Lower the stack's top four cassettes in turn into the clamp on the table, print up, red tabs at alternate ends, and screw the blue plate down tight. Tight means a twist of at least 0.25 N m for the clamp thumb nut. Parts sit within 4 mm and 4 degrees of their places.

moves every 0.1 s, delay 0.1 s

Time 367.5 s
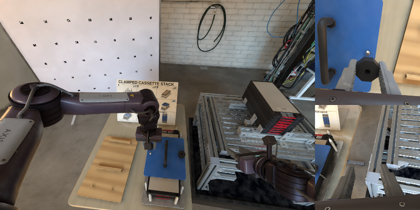C542 R577627321491565576599500511041e626557208 L490649338500600500400500509034e426554312

L499500499
L499503499500499500500
L499508499500497500500
L499514498501494500500
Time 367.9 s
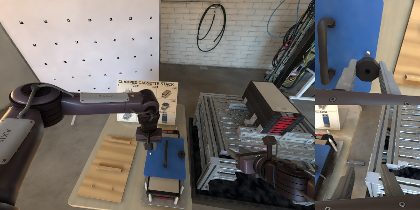C542 R577627321491565576599500511041e626557208 L490650338500600500400500508034e426555312

L499517498501493500500
L499516498500495500500
L499513499500496500500
L499510499
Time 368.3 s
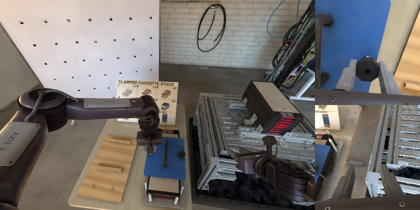C542 R577627321491565576599500511041e626557208 L490657338500600500400500500034e427559312

L499506499
L499503499
L499501499500504500500
L499500499500523499500e504492502
